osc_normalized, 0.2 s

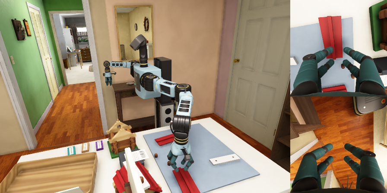R 309 -537 160, 0 0 -100, 26 96 0, 26, tips 18 -21 131, 19 21 131, -19 22 131, -19 -21 131. L 112 754 98, 0 -2 -100, 99 -16 1, 23, tips 18 19 131, 19 -20 131, -19 -19 131, -19 19 131. Base. Camera 405 1302 674, -24 -90 -36, -96 28 -5

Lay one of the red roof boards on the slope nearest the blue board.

[0.000, 0.000, 0.000, 0.000, 0.000, 0.000, 0.53, 0.000, 0.000, 0.000, 0.000, 0.000, 0.000, 0.000, 0.000, 0.000, 0.000, 0.000, 0.000, -0.050, 0.063, -0.079, 0.003, -0.009, 0.041, 0.59, 0.000, 0.000, 0.000, 0.000, 0.000, 0.000, 0.000, 0.000, 0.000, 0.000, 0.000, 0.000, 0.000, 0.000, 0.000]
